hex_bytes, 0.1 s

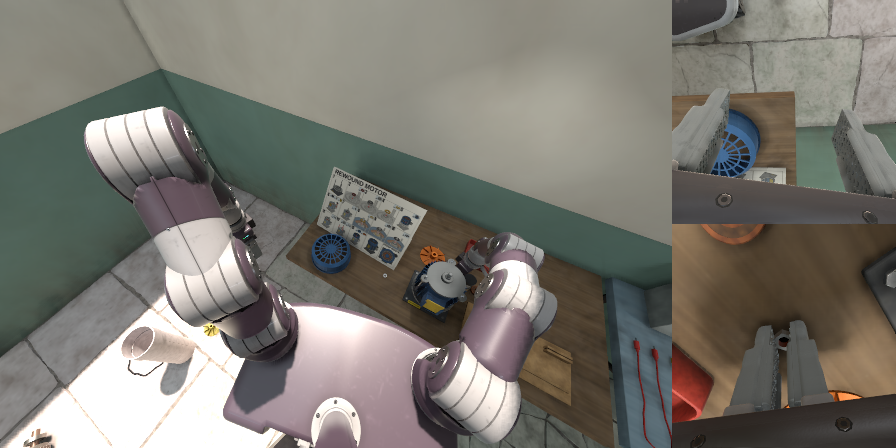R 513 899 367, 0 100 1, -85 0 -53, 12. L -274 616 346, 0 100 0, -72 0 69, 80. Base. Camera 914, 0 82 57, 100 0 0

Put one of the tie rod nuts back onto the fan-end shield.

7F37FB7D78008017E4FFF800800800800800800262800800800
